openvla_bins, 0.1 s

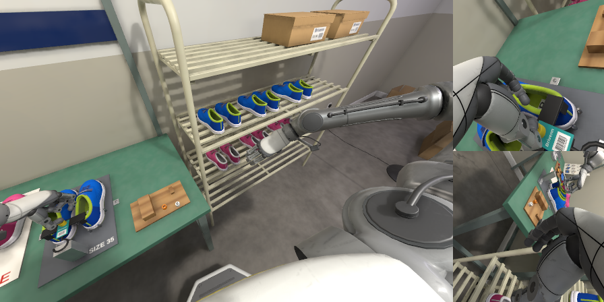R 138 26 628, -24 36 90, -86 36 -37, 70, tips 12 8 134, 25 94 136, 6 94 136, -11 94 131. L -540 216 508, 0 70 71, -13 70 -70, 11, tips 17 -32 123, 18 -72 124, 7 -47 80, -11 -44 71. Base. Camera 623, 0 -70 -72

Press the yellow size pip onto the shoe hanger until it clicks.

128 128 128 128 128 128 172 128 128 128 128 128 128 128 128 128 128 128 128 128 126 125 128 128 128 48 128 128 128 128 128 128 128 128 128 128 128 128 128 128 128
